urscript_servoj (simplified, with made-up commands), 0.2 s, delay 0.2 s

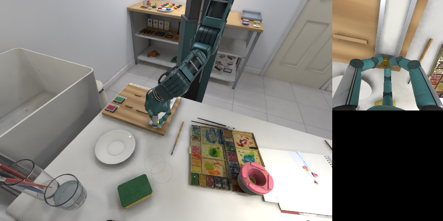R joints 39 27 62 -39 -95 -81, 373 -329 41, 1 -1 -100, 77 64 0, 18, tips 0 -22 152, 11 6 150, -15 9 151. Torso joints 718. Base. Camera 780 -392 539, -67 16 -72, 18 98 5
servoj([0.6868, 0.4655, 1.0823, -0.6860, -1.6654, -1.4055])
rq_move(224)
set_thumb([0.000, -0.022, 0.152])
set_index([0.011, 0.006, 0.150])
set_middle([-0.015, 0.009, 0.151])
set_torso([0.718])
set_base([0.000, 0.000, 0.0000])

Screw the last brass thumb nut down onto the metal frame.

servoj([0.7674, 0.7054, 0.6395, -0.3663, -1.9379, -0.5863])
rq_move(250)
set_thumb([0.000, -0.005, 0.145])
set_index([-0.002, -0.001, 0.141])
set_middle([0.002, -0.002, 0.141])
